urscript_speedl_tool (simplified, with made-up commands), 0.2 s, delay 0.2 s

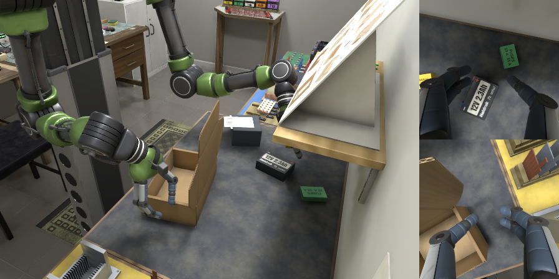R -101 559 523, 31 91 -26, -65 0 -76, 36, tips 0 -27 145, 12 26 147, -12 26 146. L 303 561 788, 40 91 -15, -34 -1 -94, 63, tips 0 41 145, 12 -39 147, -12 -39 147. Base. Camera 691, 1 57 82, 100 -3 0

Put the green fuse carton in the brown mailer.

right: speedl(in_tool([0.000, 0.000, 0.000, 0.00, 0.00, 0.00]), a=5)
right: rq_move(183)
right: set_thumb([0.000, 0.000, 0.000])
right: set_index([0.000, 0.000, 0.000])
right: set_middle([0.000, 0.000, 0.000])
left: speedl(in_tool([0.004, 0.072, 0.153, 0.16, -0.35, -0.42]), a=5)
left: rq_move(127)
left: set_thumb([0.000, 0.000, 0.000])
left: set_index([0.000, 0.000, 0.000])
left: set_middle([0.000, 0.000, 0.000])
set_base([0.000, 0.000, 0.00])
